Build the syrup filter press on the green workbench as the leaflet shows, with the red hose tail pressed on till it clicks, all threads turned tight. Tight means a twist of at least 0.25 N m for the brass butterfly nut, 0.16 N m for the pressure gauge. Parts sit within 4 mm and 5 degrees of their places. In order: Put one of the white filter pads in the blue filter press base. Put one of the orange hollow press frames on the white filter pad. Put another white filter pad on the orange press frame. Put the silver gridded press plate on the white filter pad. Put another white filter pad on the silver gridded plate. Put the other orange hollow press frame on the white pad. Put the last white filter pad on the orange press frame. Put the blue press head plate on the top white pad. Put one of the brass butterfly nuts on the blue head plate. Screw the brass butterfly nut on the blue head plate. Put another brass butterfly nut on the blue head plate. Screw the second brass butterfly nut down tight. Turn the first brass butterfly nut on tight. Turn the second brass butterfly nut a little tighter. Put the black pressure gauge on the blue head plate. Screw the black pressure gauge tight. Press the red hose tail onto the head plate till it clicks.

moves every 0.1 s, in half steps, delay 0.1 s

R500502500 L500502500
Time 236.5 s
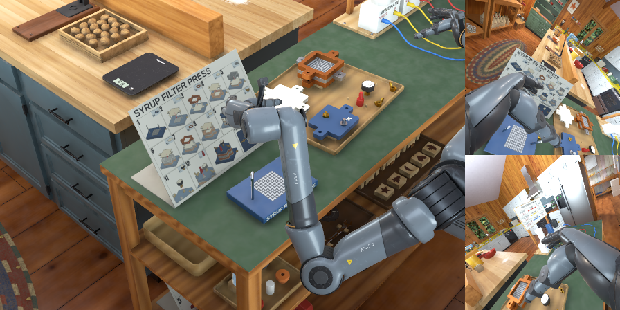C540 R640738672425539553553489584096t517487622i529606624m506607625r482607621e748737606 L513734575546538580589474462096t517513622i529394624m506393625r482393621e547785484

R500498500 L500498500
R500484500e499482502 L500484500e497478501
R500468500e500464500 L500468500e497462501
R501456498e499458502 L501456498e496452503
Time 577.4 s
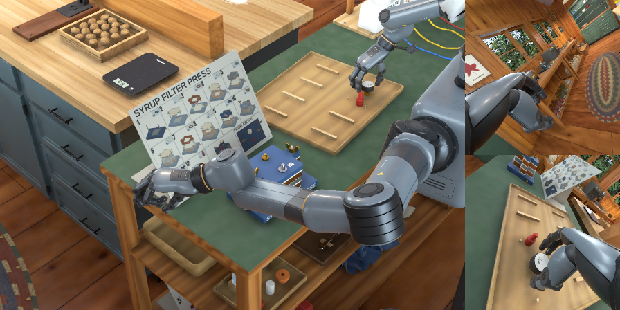C540 R610811703500600500406500467056t517511624i527583625m506583625r487540567e682711657 L455756511455589504589545493040t517482624i526425625m506425624r487460566e560703439

Rt500511500i499488500m500488500
Rt500506500i499488500m500488500
Rt501503499i500498499m500499499
Rt502515496i500495498m500496497r500500498
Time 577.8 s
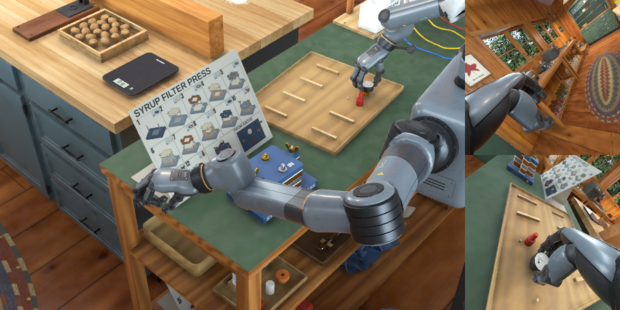C540 R610811703500600500406500467037t516517624i526571625m506571625r487540567e682711657 L455756511455589504589545493040t517482624i526425625m506425624r487460566e560703439

Rt503527492i499491497m500493496r500500497
Rt502528492i499487497m500489496
Rt502527492i499484496m500486496r500500497
Rt502526493r500500497
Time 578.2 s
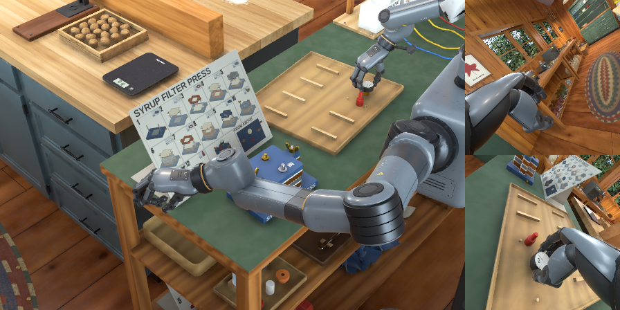C540 R610811703500600500406500467035t516522623i526574625m506573624r487540564e682711657 L455756511455589504589545492040t517482624i526425625m506425624r487460566e560703439

hold
Rr500500497
hold
R500494496
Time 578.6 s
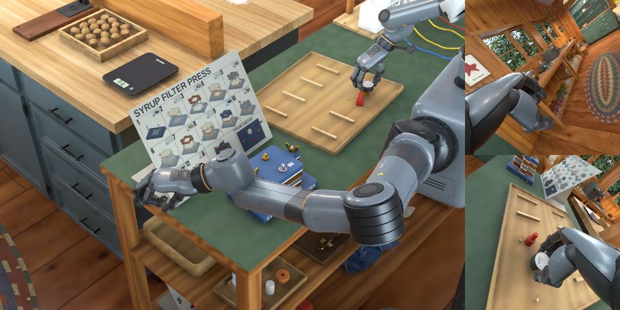C540 R610811703500600500406500467035t516521623i526573624m506572624r487541560e682711657 L455756511455589504589545492040t517482624i526425625m506425624r487460566e560703439

R500488496t504527492r500501497
R500484496
R501480494
R501468494
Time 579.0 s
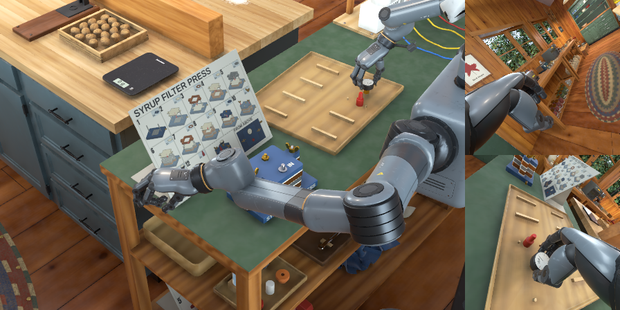C540 R610808703500600500406500467035t517521623i526573624m506572624r487541557e683710656 L455756511455589504589545492040t517482624i526425625m506425624r487460566e560703439

R497456489t503527492r500501499
R480448470498498499500
R460446448498494499500
R445454430500490500500
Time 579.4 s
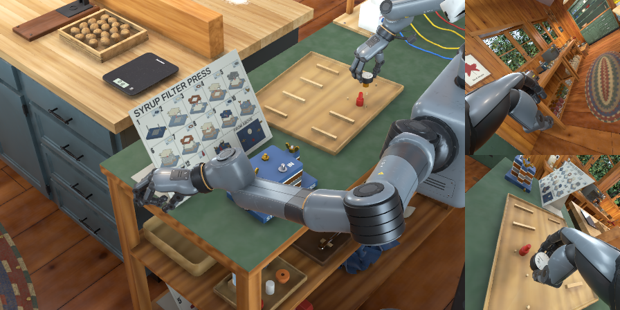C540 R604797696500600500407500464035t517521623i526573624m506572624r486542556e686706654 L455756511455589504589545492040t517482624i526425625m506425624r487460566e560703439

R437466419500490500500
R432470417500490500500
R432474417500488500500
R432474417500488500500
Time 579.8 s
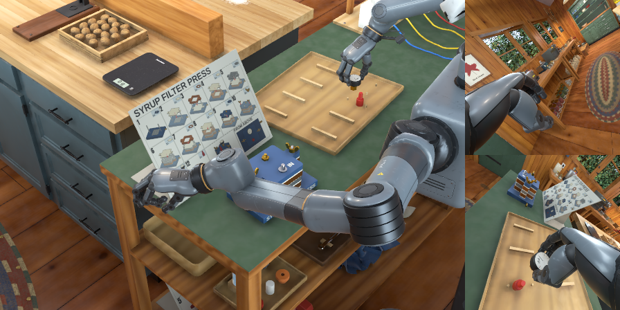C540 R591791681500600500410500457035t517521623i526573624m506572624r486542556e685705654 L455756511455589504589545493040t517482624i526425625m506425624r487460566e560703439

R431474414500490500500
R431476414500490500500e452504521
R431476414500488500500e446506523
R431476414500488500500e444510522
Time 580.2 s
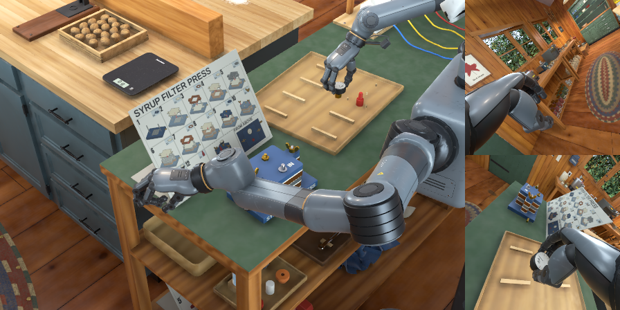C540 R574784660500600500415500448035t517521623i526573624m506572624r486542556e677705658 L455756511455589504589545493040t517482624i526425625m506425624r487460566e559703439

R432480412500488500500
R431480414502490501500
R433480415502490501500
R433482415500488500500
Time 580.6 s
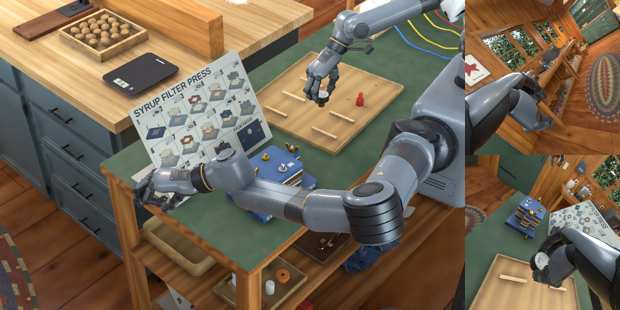C540 R559780642500600500419500441035t517521623i526573624m506572624r486542556e664706661 L455756511455589504589545492040t517482624i526425625m506425624r487460566e559703439

R429484413500488500500e420508508
R429486413500490500500e418506503
R430488411499490502500e423508498
R432490412501488503500
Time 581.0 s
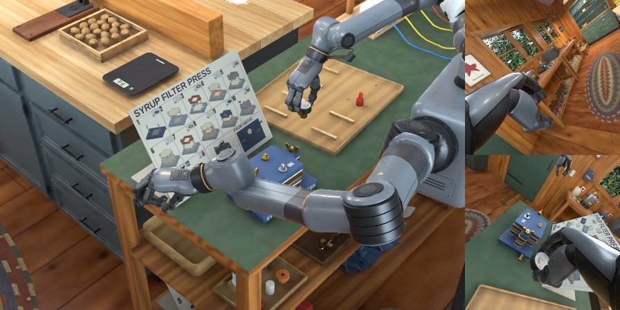C540 R543777623500600499425500434035t517521623i526573624m506572624r486542556e645706661 L455756511455589504589545492040t517482624i526425625m506425624r487460566e559703439

R432490412502488501500
R431492414500490500500
R429494413499490502500e420516476
R434496417501490503500e430512473
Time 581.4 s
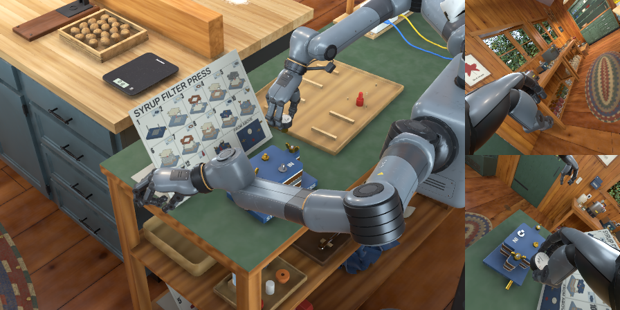C540 R528775605501600500431500428035t517521623i526573624m506572624r486542556e625707656 L455756511455589504589545493040t517482624i526425625m506425624r487460566e559703439

R441496424501490503500e439518473
R456496443499492502500e462516481
R473498462499496502500e480518491
R489500483e501514503
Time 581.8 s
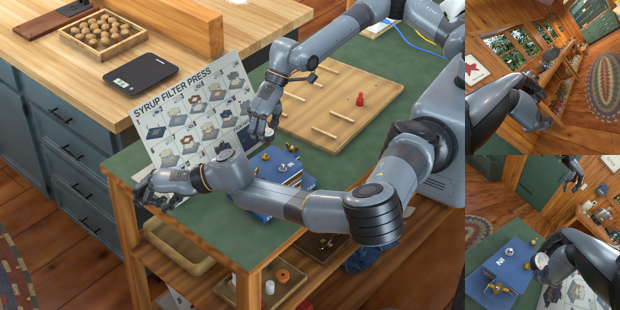C540 R520774594500600500435500424035t517521623i526573624m506572624r486542556e612709649 L455756511455589504589545493040t517482624i526425625m506425624r487460566e559703439

R498500495e510514510
Re514512512
hold
hold
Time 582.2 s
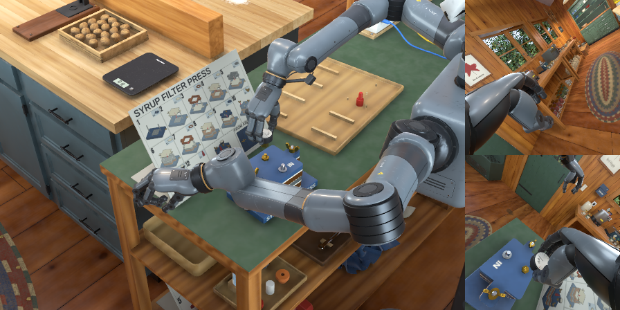C540 R519774594500600499434500425035t517521623i526573624m506572624r486542556e611709649 L455756511455589504589545492040t517482624i526425625m506425624r487460566e559703439

R504512493
R508526490503500499500
R507528492
R503524495
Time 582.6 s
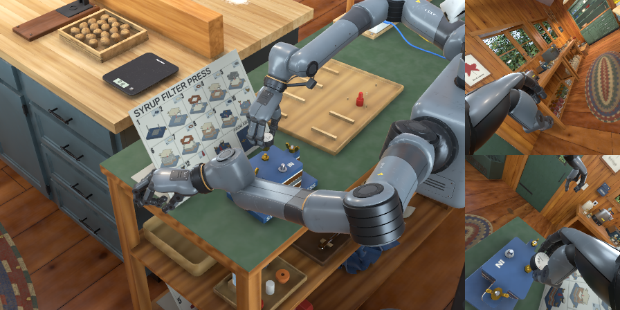C540 R520778593500600500435501424035t517521623i526573624m506572624r486542556e611710649 L455756511455589504589545492040t517482624i526425625m506425624r487460566e559703439

R503516495
hold
R500500496
hold
hold
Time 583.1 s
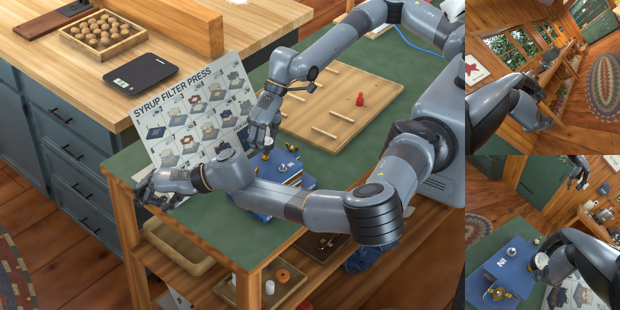C540 R520780593500600500434500424035t517521623i526573624m506572624r486542556e611711649 L455756511455589504589545492040t517482624i526425625m506425624r487460566e560703439

R502506497
R502508497
R502510497
R500508496
R500508496
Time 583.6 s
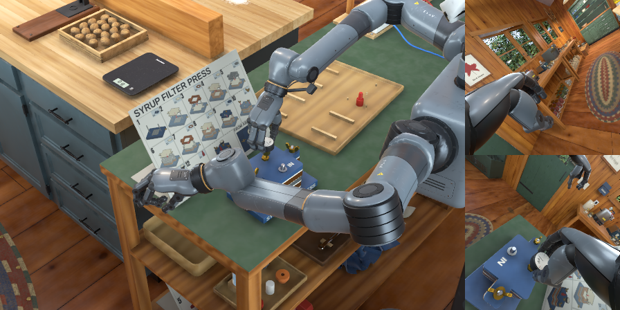C540 R521782594500600500434500424035t517521623i526573624m506572624r486542556e611712649 L455756511455589504589545492040t517482624i526425625m506425624r487460566e560703439

R500510496
R500510496500500500500
R500502496 L500504496
hold
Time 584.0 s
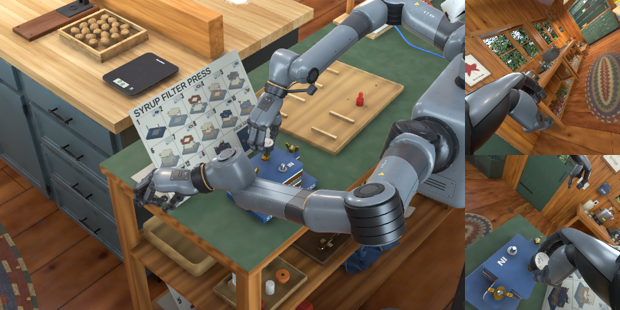C540 R521782594500600500434500424035t517521623i526573624m506572624r486542556e611712649 L455755511455589504589546492040t517482624i526425625m506425624r487460566e560703439

R500502496
hold
hold
hold
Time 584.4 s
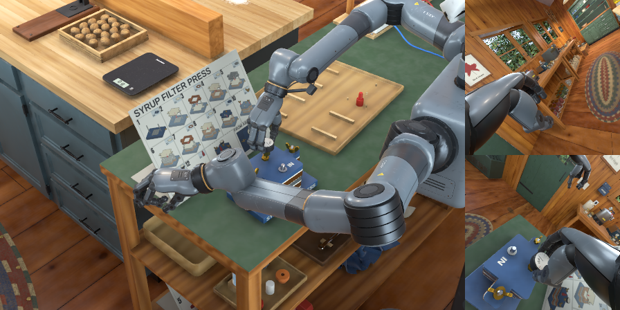C540 R520782594500600500435500424035t517521623i526573624m506572624r486542556e611712649 L455756511455589504589545492040t517482624i526425625m506425624r487460566e560703439

hold
R500504496
R500506496
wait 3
R500504496
R498504495
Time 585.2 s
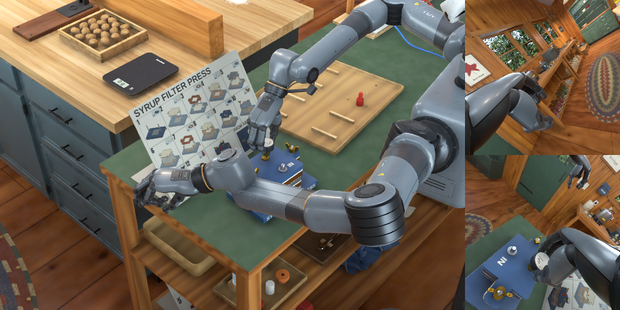C540 R520782594500600500435500424035t517521623i526573624m506572624r486542556e611712649 L455756511455589504589545493040t517482624i526425625m506425624r487460566e560703439

R500502496
R502500497
hold
R501504498
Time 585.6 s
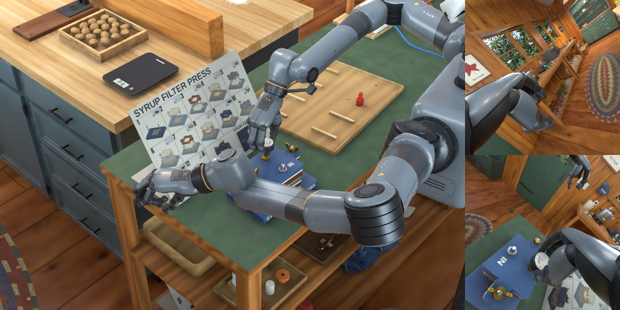C540 R520782594500600500435500424035t517521623i526573624m506572624r486542556e611712649 L455756511455589504589545492040t517482624i526425625m506425624r487460566e560704439

R502506497
R502506497
hold
hold
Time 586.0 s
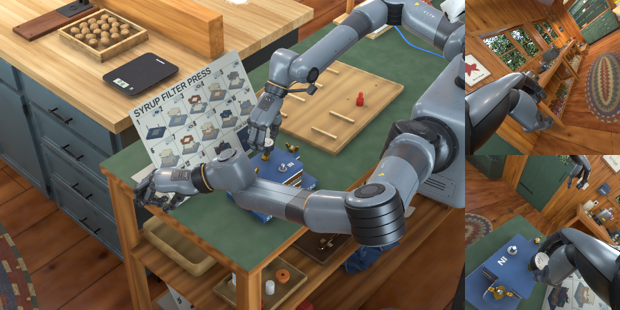C540 R520782594500600500435500424035t517521623i526573624m506572624r486542556e611712649 L455756511455589504589545493040t517482624i526425625m506425624r487460566e560703439

R503506495
R504504493
hold
R499502493
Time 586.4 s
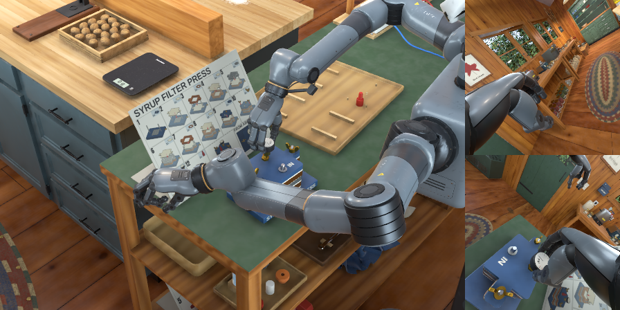C540 R521782594500600500435500424035t516521623i526573624m506572624r486542556e611712649 L455756511455589504589545492040t517482624i526425625m506425624r487460566e560703439

hold
R499500493
R497498494
R496500495
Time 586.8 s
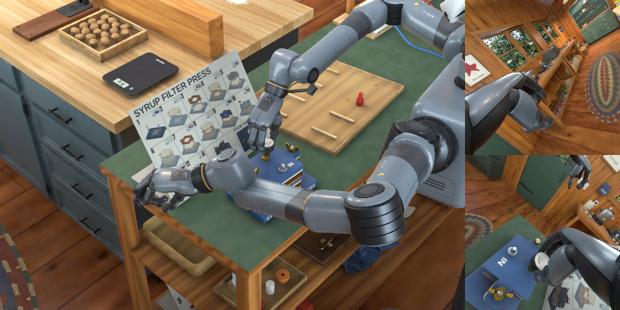C540 R520781593500600500434500424035t516521623i526573624m506572624r486542556e611712649 L455756511455589504589545492040t517482624i526425625m506425624r487460566e560704439

R497504496
R500506496
R500506496
R503506495
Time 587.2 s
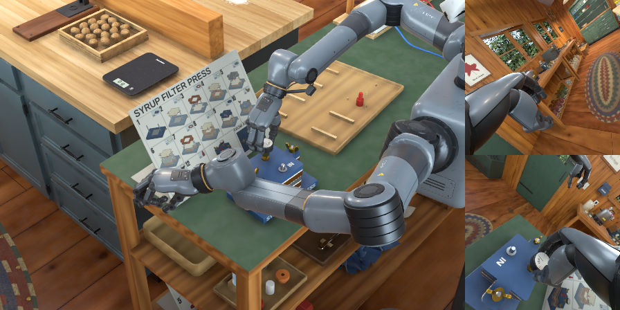C540 R520782593500600500434500424035t516521623i526573624m506572624r486542556e610713648 L455756511455589504589545492040t517482624i526425625m506425624r487460566e560703439

R503506495
R500506496
R500508496
R501508494
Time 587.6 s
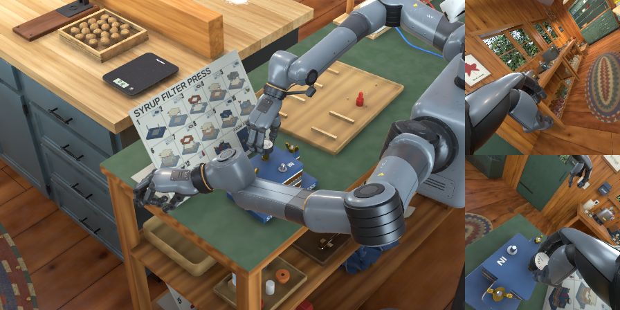C540 R520783593500600500434500424035t516521623i526573624m506572624r486542556e610713649 L455756511455589504589545492040t517482624i526425625m506425624r487460566e560703439

hold
R503510495
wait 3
R500508496
hold
R502502497500500500500 L500504496
hold
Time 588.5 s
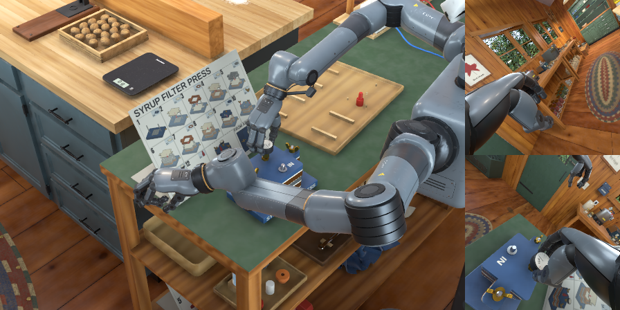C540 R520783593500600500434500424035t516521623i526573624m506572624r486542556e611713649 L455756511455589504589545492040t517482624i526425625m506425624r487460566e560704439

hold
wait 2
R500502496502528501500
R503504495502556501500e526480515
R503504495500566500500e530516521
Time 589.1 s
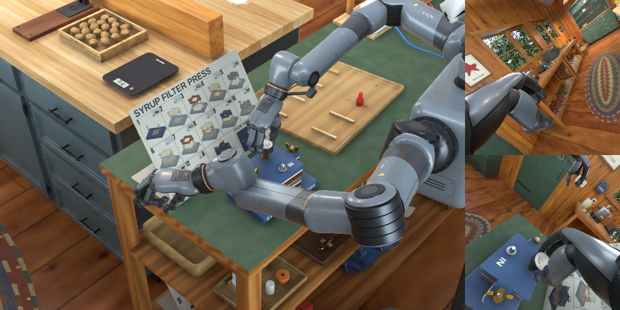C540 R520783593499600501424500435035t516521623i526573624m506572624r486542556e612710649 L455756511455589504589545492040t517482624i526425625m506425624r487460566e560704439

R501502494500548500500e525534521
R501502494
R501502494500504500500
hold
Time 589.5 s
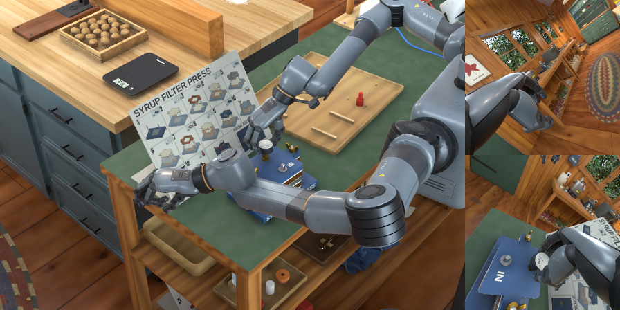C540 R520783593499600500409500458035t516521623i526573624m506572624r486542556e613714651 L455756511455589504589545492040t517482624i526425625m506425624r487460566e560704439

hold
Rt503525493i499487497m500488496
Rt501511498i500494499m500494498
Rt500499500i500501500m500500501
Rt500499500m500501500
Rt500499500i500502500m500502500
Rt500499500i500502500m500502500
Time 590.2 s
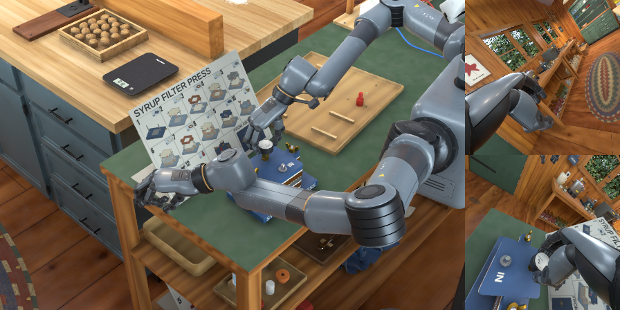C540 R520783593499600500409499458040t515518623i526575624m506575624r486542556e613714651 L455756511455589504589545492040t517482624i526425625m506425624r487460566e560704439

Rt500497500i500504500m500504500
Rt501490500i501509500m500510500r500499504
Rt501490500i501509500m500510500r500498506
Rm500507500r500498508
Rt501497500
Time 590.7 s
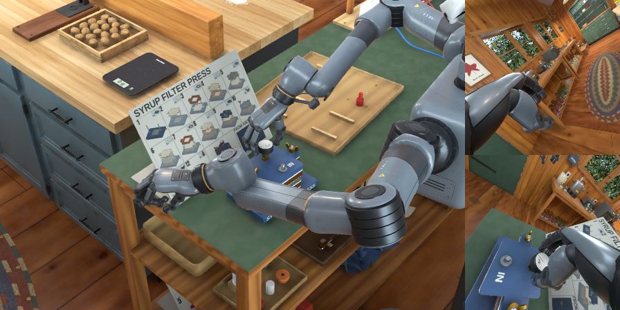C540 R520783593499600500409500458059t516509623i527584624m506585625r487540562e613714651 L455756511455589504589545493040t517482624i526425625m506425624r487460566e560704438

Rr500500504
hold
R485500490500498500500r500500502
R467498482500496500500
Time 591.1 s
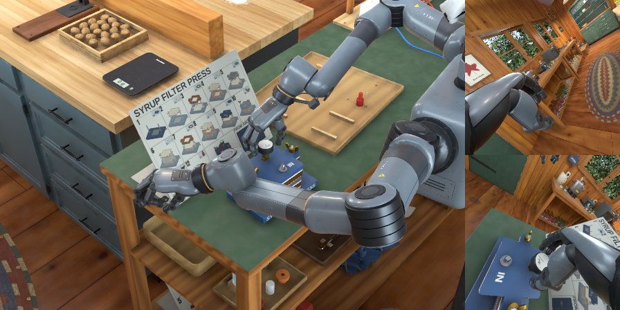C540 R519783593499600500410499457060t517508623i527585624m506585625r487540566e612714650 L456756511455589504589545492040t517482624i526425625m506425624r487460566e560704439

R471498475500494500500
R487500470500494500500t500503500
R493500467500496500500t500509501
R489500466502494501500t501512501
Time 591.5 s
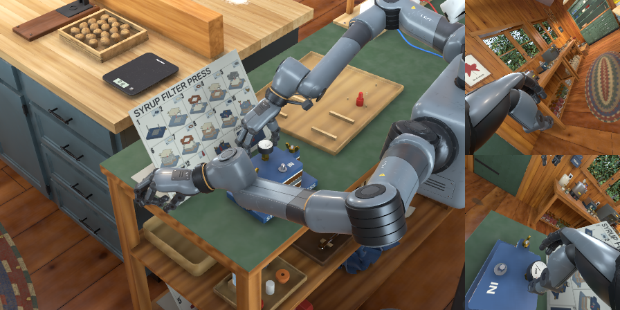C540 R516783589500600500411500454069t517499623i527585624m506585625r487540567e608715646 L456755512455589504589546492040t517482624i526425625m506425624r487460566e560704439

R480502470502494501500t500514500 L496506491
R472502476500494500500t499517500
R469502490499494502500t496519500
R469502503501494503500t494515500 L495506502
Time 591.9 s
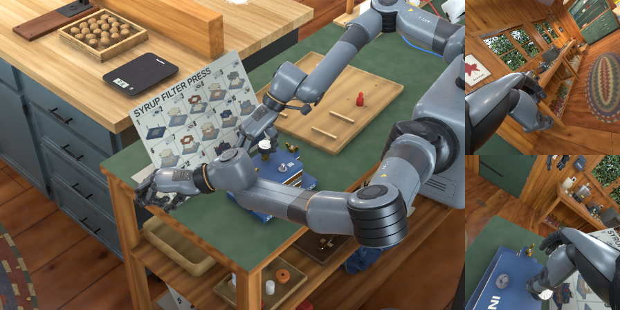C540 R513783583500600500413500451061t522507623i527585624m506585625r487540567e604715643 L456755510455589504589546493040t517482624i526425625m506425624r487460566e561704438

R474504513502494501500t493508499
R483504518500494500500t494502500
R492502523500494500500t497498500 L502500505
R497502526500494500500t498495500
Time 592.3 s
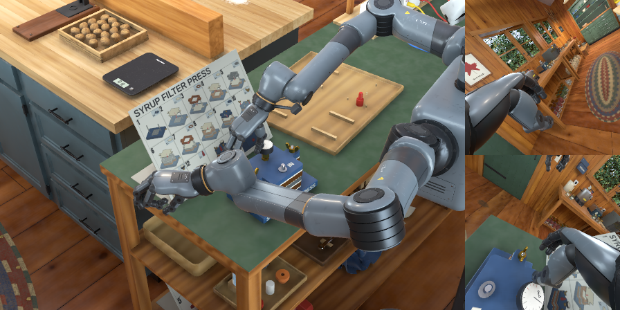C540 R507782586499600500415500447048t515520623i527585624m506585625r487540567e602716642 L455756511455589504589545493040t517482624i526425625m506425624r487460566e559704439

R504504523500494500500t499492500
R510506519500496500500t499489500
R520506513501496498500t500487501e526500523
R527504501501494498500t502487501e529494523 L501502489
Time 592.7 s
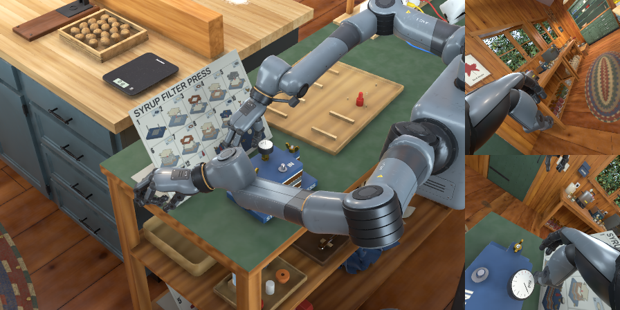C540 R508783592500600500417500444053t513515623i527585624m506585625r487540567e605716644 L455756512455589503589545492040t517482624i526425625m506425624r487460566e560703439

R530502491500494500500t503488500e529500525 Le477496512
R531502485500496500500t505491500
R530502480500496500500t507495500
R526504473501494498500t508500501
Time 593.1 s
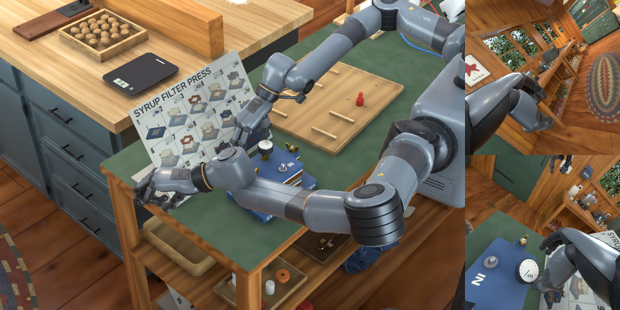C540 R513783592499600500420499441066t512502623i527585624m506585625r487540567e608715647 L455756511455589504589545492040t517482624i526425625m506425624r487460566e560704439

R517502469t507504501
R510502462500496500500t506506501 L498504492
R501502462500494500500t504509501
R494502462500494500500t502512501
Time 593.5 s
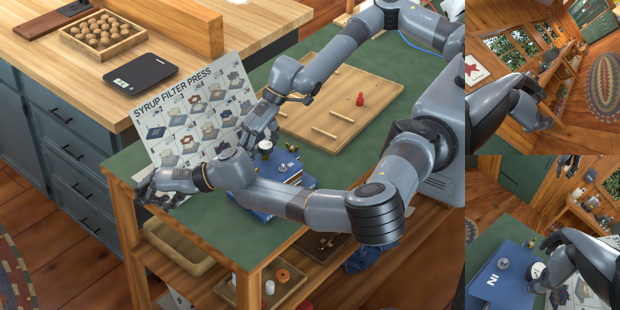C540 R517783588499600500422500437071t519498623i527585624m506585625r487540567e607715646 L456755511455589504589545492040t517482624i526425625m506425624r487460566e560704439

R485504469500494500500t500514500
R478504478t498516500
R473502487502496501500t496515500 L497506498
R471502498502494501500t495512500
